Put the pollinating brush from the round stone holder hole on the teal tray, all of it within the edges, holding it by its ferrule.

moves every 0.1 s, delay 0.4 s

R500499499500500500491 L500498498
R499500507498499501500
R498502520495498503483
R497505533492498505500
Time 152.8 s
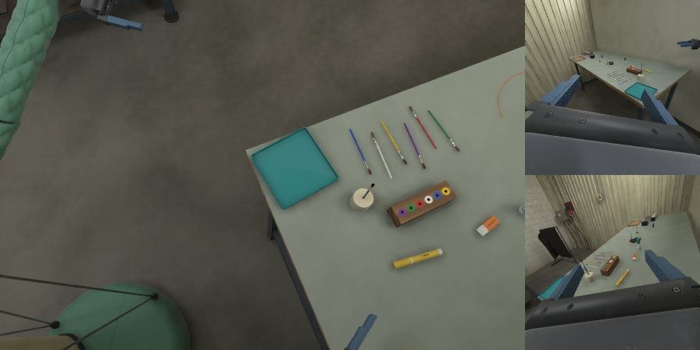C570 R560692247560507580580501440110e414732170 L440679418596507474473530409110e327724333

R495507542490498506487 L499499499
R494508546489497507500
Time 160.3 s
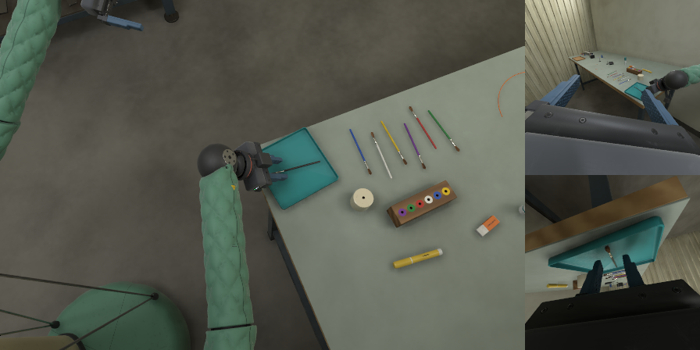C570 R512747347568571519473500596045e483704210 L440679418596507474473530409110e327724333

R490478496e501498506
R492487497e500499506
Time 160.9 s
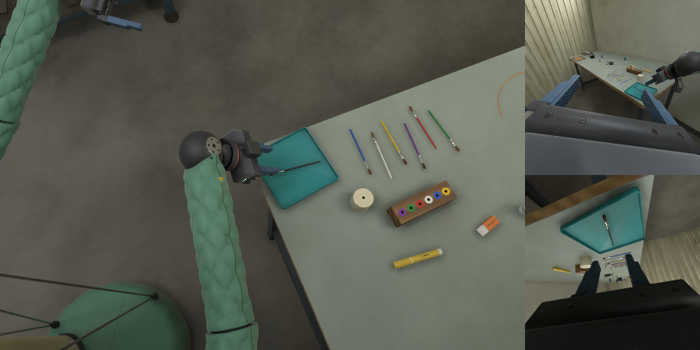C570 R506728345568571520473500596045e486702210 L440679418596507474473530409110e327724333

hold
R499498499
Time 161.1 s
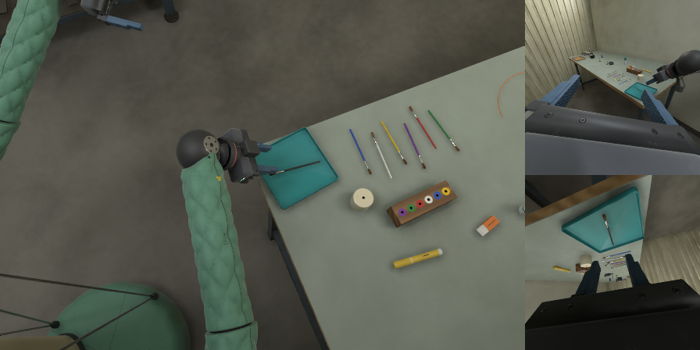C570 R506728345568571519473500596045e486702210 L440679418596507474473530409110e327724333

R498497499
hold
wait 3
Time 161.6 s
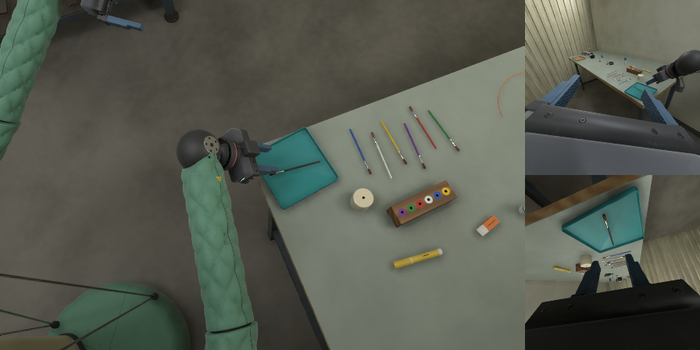C570 R506728345568571519473500596045e486702210 L440679418596507474473530409110e327724333

hold
hold
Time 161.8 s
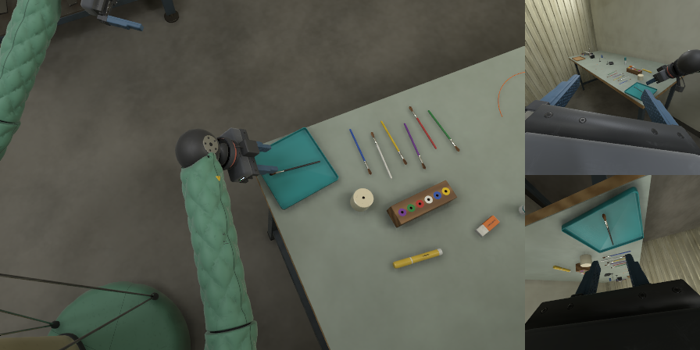C570 R505728345568571519473500596045e486702210 L440679418596507474473530409110e327724333

hold
hold
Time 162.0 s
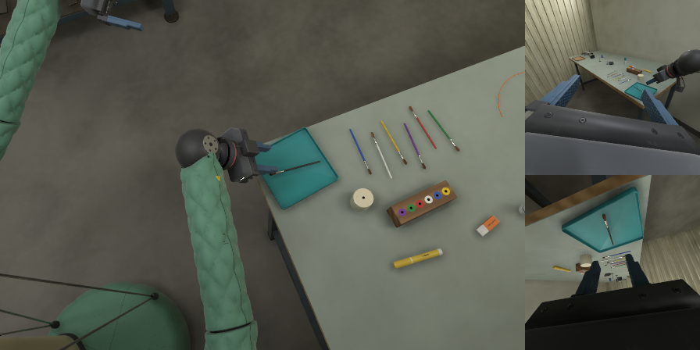C570 R505728345568571519473500596045e486702210 L440679418596507474473530409110e327724333

hold
hold
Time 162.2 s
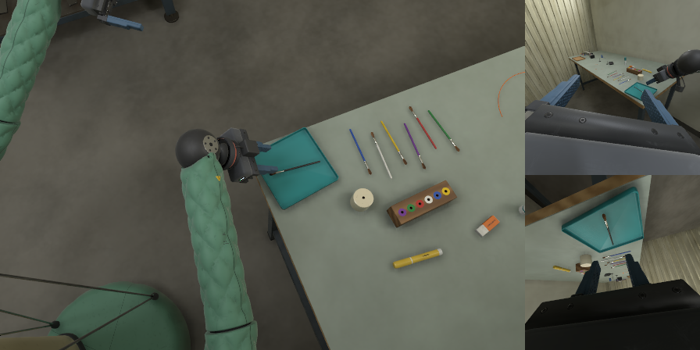C570 R505728345568571519473500596045e486702210 L440679418596507474473530409110e327724333

hold
hold
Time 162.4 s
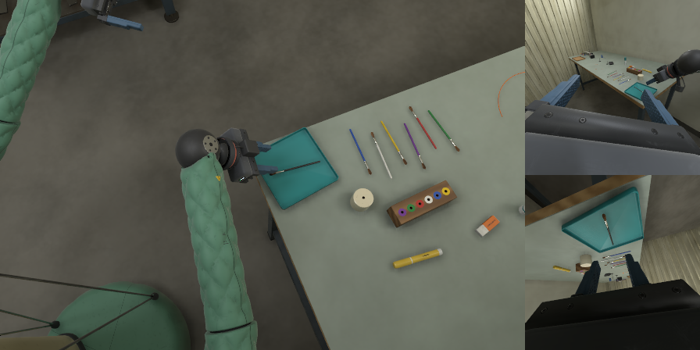C570 R505728345568571519473500596045e486702210 L440679418596507474473530409110e327724333

done
